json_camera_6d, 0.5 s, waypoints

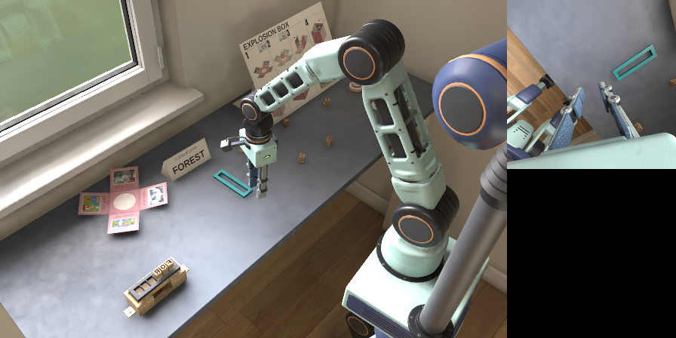R 11 47 1344, 0 70 71, -46 -63 62, 36. Base. Camera 1108, 0 -70 -71
{"arm": {"position": [0.011, 0.047, 1.344], "rotation": [-0.887, 0.325, -0.328, -0.462, -0.631, 0.624], "gripper": 0.036}, "base": [0.000, 0.000, 0.000]}

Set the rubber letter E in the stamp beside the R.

{"arm": {"position": [0.152, -0.054, 1.444], "rotation": [-0.966, 0.185, -0.182, -0.259, -0.692, 0.674], "gripper": 0.036}, "base": [0.000, 0.000, 0.000]}
